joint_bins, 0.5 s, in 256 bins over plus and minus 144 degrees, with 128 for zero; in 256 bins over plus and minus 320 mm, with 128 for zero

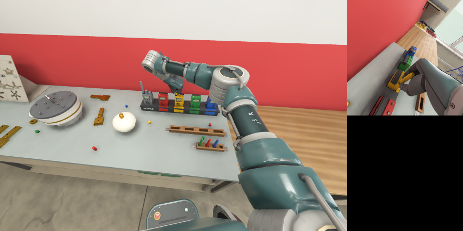R joints 91 13 -95 60 65 -113 147, 655 -114 954, 15 -3 -99, -20 -98 0, 4, tips 15 33 124, 16 59 126, 7 45 63, -10 43 56, -22 42 51. Torso joints 664. Base. Head -9 50. Camera 131 -14 1380, 63 -10 -77, -16 -99 0

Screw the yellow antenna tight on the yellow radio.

132 142 123 151 121 150 101 35 128 125 128 128 131 128 128 127 130 128 127 130 128 127 129 127 128 128 128 128 128
